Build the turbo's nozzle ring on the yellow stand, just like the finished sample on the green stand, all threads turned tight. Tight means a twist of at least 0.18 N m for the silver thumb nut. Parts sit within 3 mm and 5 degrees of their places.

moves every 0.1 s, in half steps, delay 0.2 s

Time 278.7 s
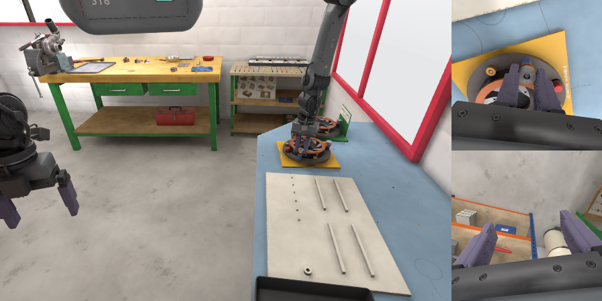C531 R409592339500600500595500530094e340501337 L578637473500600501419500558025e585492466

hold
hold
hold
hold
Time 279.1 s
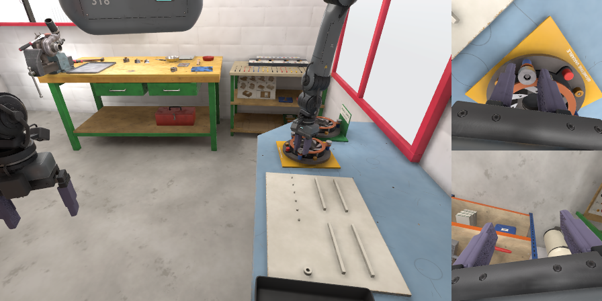C531 R409592339500600500595500530094e340501337 L578637473500600500443500582035e585492466

hold
hold
L500500500500472500500
L500500500500440500500
L500500500500416500500
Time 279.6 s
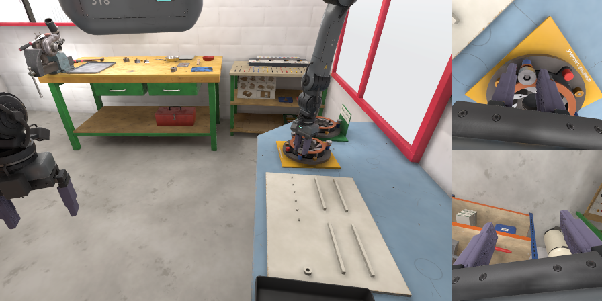C531 R409592339500600500595500530094e340501337 L578637473500600500443500582032e585492466

L500500500500400500500
L500500500500392500500
L500500500500392500500
L500500500500392500500
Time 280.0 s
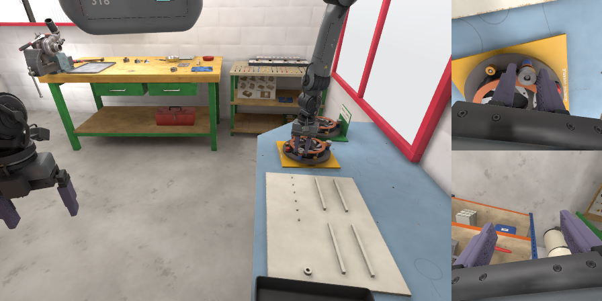C531 R409592339500600500595500530094e340501337 L578637473500600500407500536032e585492466

L500500502500392500500
L500500500500392500500
L500500500500392500500
L500500500500392500500
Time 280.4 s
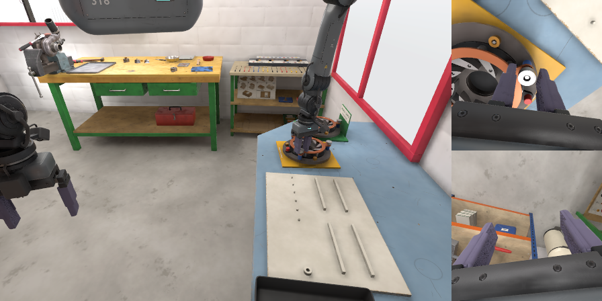C531 R409592339500600500595500530094e340501337 L578637473500600500416500446032e585492467

L500500500500392500500
L500500500500392500500
L500500500500392500500
L500500500500390500500
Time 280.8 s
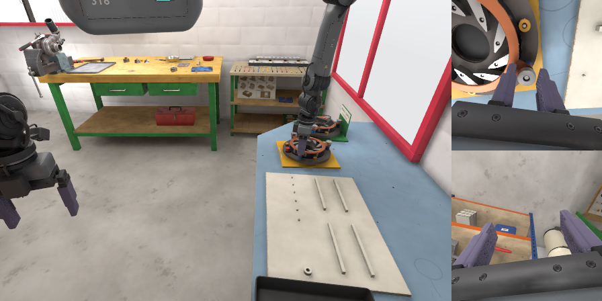C531 R409592339500600500595500530094e340501337 L578637473500600500473500404032e585492467

L500500500500392500500
L500500500500392500500
L500500498500392500500
L498500500500392500500
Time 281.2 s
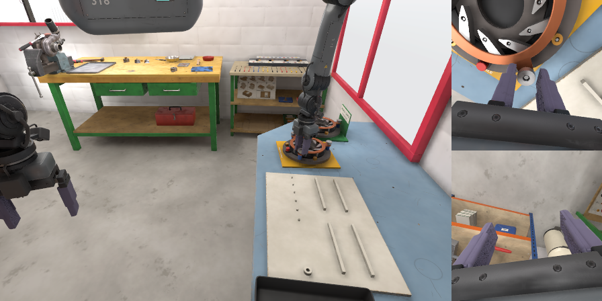C531 R409592339500600500595500530094e340501337 L578637473500600500553500415032e585492467

L500500500500392500500
L500500500500390500500
L500500500500390500500
L500500500500392500500
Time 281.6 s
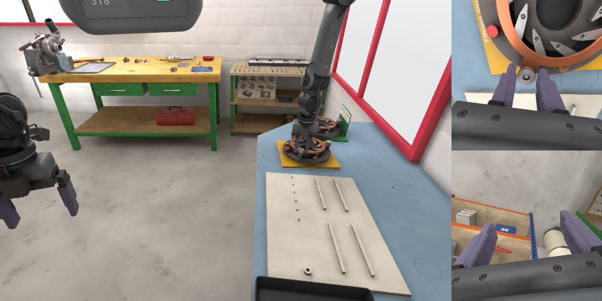C531 R409592339500600500595500530094e340501337 L578637473500600500598500481032e585492467

L500500500500392500500
L500500500500392500500
L500500500500394500500
L500500500500408500500
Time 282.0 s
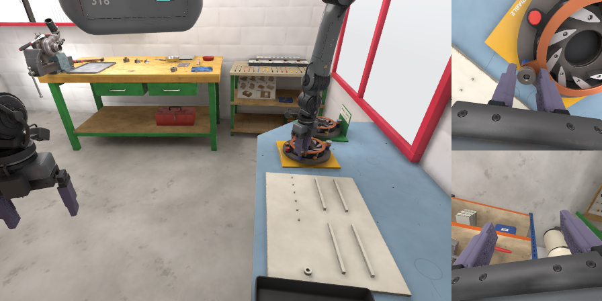C531 R409592339500600500595500530094e340501337 L578637473500600500580500560032e585492468

L500500500498428500468
L500500500498460500500
hold
hold
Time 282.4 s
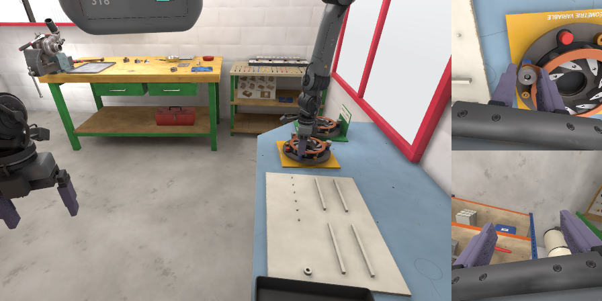C531 R409592339500600500595500530094e340501337 L578637473500600500523500597032e584492468

hold
hold
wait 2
L500500500500530500500
L500500500500564500500
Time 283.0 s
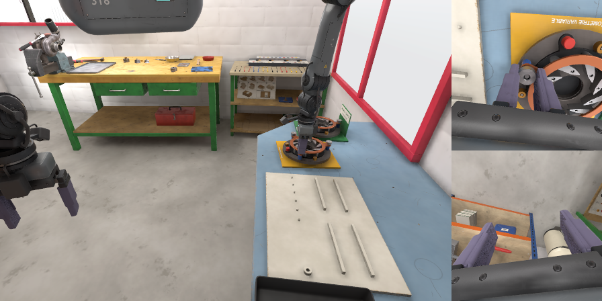C531 R409592339500600500595500530094e340501337 L578637473500600500518500598025e584492468

L500500500502590500500
L500500500502608500500
L500500500500616500500
L500500500500616500500
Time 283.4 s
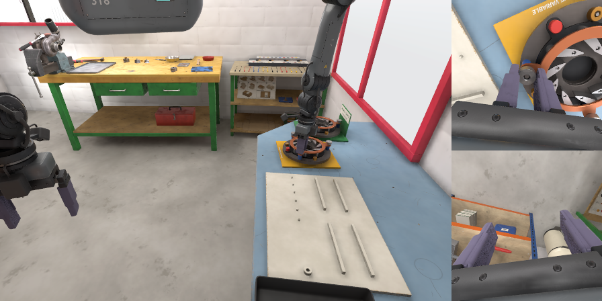C531 R409592339500600500595500530094e340501337 L578637473500600500566500575025e584492468

L500500500500616500500
L500500500500618500500
L502500500500618500500
L502500500500616500500
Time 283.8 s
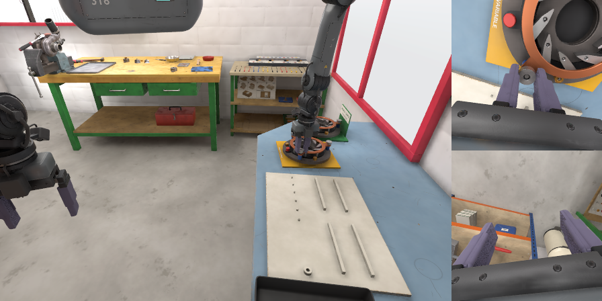C531 R409592339500600500595500530094e340501337 L578637473500600500600500496025e585492468

L502500500500616498500
L502500500500618498500
L502500500500618500500
L502500500500616500500
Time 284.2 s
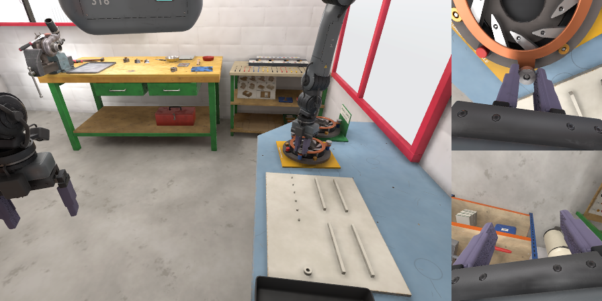C531 R409592339500600500595500530094e340501337 L578637473500600500560500420025e585492467

L502500500500616500500
L502500500500618500500
L502500500500618500500
L502500500500616500500
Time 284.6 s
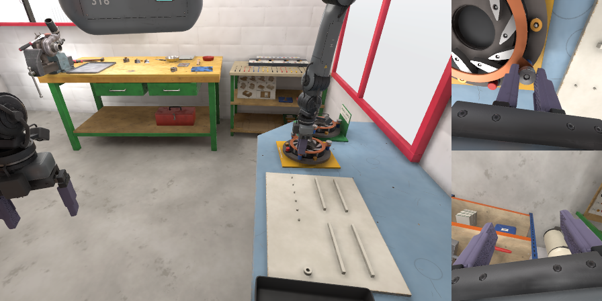C531 R409592339500600500595500530094e340501337 L578637473500600500475500403025e585492467

L502500500500616500500
L502500498500618500500
L502500498498616500500
L502500498498616500500
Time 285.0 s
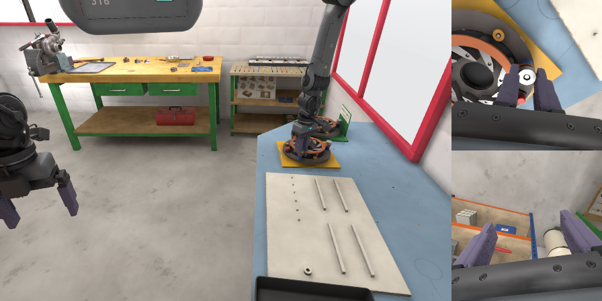C531 R409592339500600500595500530094e340501337 L578637473500600500409500459025e585492467

L502500498500616500500
L502500498500614500500
L502500498500598500500
L500500498500578500510
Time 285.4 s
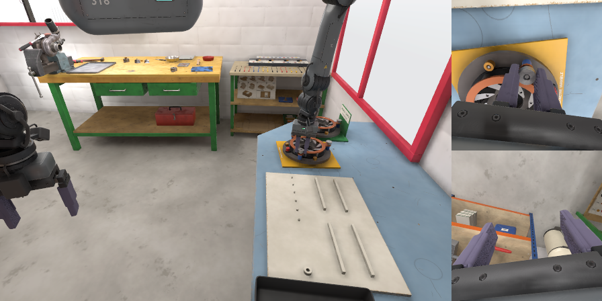C531 R409592339500600500595500530094e340501337 L578637473500600500410500544025e585492467

L500500498500544500507
L500500498500514500500
L500500500
hold
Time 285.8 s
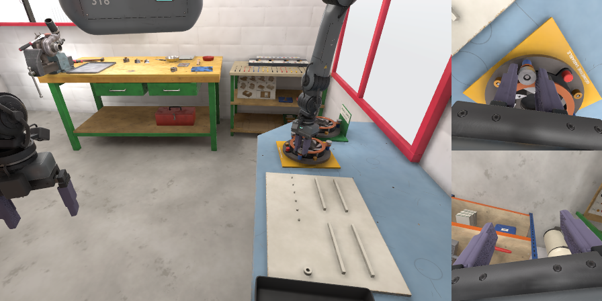C531 R409592339500600500595500530094e340501337 L578637473500600500440500580035e585492467

hold
hold
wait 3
L500500500500472500500
L500500500500440500500
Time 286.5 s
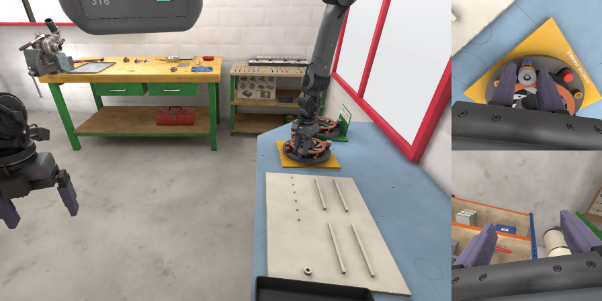C531 R409592339500600500595500530094e340501337 L578637473500600500440500580032e585492467

L500500500500416500500
L500500500500400500500
L500500500500392500500
L500500500500392500500
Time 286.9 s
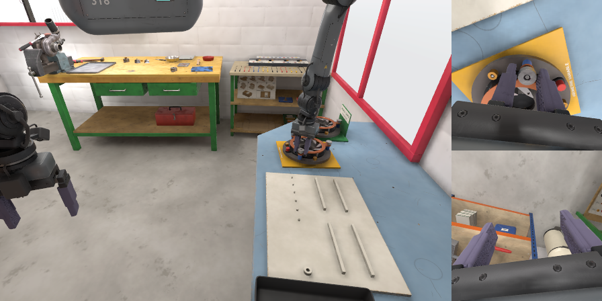C531 R409592339500600500595500530094e340501337 L578637473500600500414500551032e585492467

L500500500500392500500
L500500500500392500500
L500500500500392500500
L500500498500390500500
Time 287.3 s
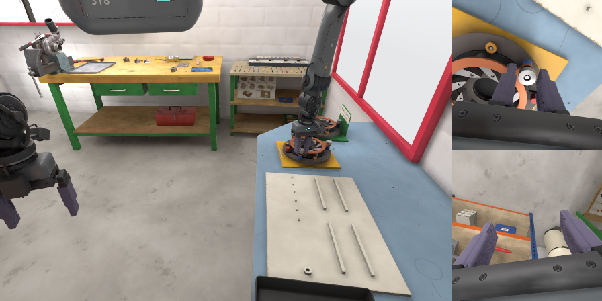C531 R409592339500600500595500530094e340501337 L578637473500600500404500471032e585492467

L500500498500392500500
L500500500500392500500
L500500500500392500500
L500500500500392500500
